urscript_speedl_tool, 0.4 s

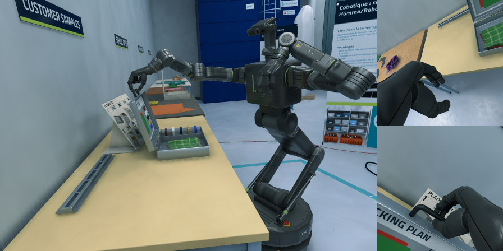R -282 125 1215, -34 94 -2, -94 -35 -6, 6, tips 16 36 123, 23 57 125, 6 57 125, -10 41 58, -21 41 52. L 320 153 1013, 0 100 0, 86 0 52, 36, tips 15 -22 124, 23 -72 125, 6 -73 125, -10 -40 66, -21 -39 60. Base. Camera 1245, -2 26 96, 100 7 0

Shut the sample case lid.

speedl(in_tool([-0.003, -0.120, -0.071, 0.00, 0.00, 0.00]), a=5) # right
rq_move(255) # right
set_thumb([-0.001, -0.011, 0.006]) # right
set_index([0.002, 0.005, 0.002]) # right
set_middle([0.000, 0.005, 0.005]) # right
set_ring([-0.002, 0.003, -0.002]) # right
set_little([-0.001, 0.002, -0.003]) # right
speedl(in_tool([0.000, 0.000, -0.001, 0.00, 0.00, 0.00]), a=5) # left
rq_move(160) # left
set_thumb([0.000, 0.000, 0.000]) # left
set_index([0.000, 0.000, 0.000]) # left
set_middle([0.000, 0.000, 0.000]) # left
set_ring([0.000, 0.000, 0.000]) # left
set_little([0.000, 0.000, 0.000]) # left
set_base([0.000, 0.000, 0.000])
